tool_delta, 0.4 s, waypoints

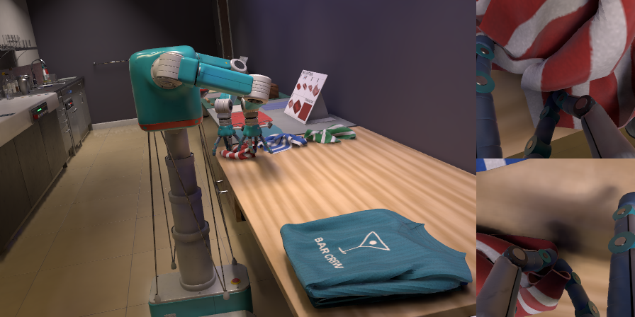R 16 525 1841, -1 100 1, -38 0 -92, 0, tips 0 -7 120, 80 0 120, 0 5 118, -75 0 122. L -103 541 1963, 0 100 1, 45 1 -89, 0, tips 0 5 125, 78 0 121, 0 -1 126, -76 0 122. Base. Camera 1357, -3 29 96, 99 11 0

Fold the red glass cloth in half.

R500500500t500522483i504500497m500472475 L500500501501500500500t500467472i500500500m500546453r499500500 B500500500
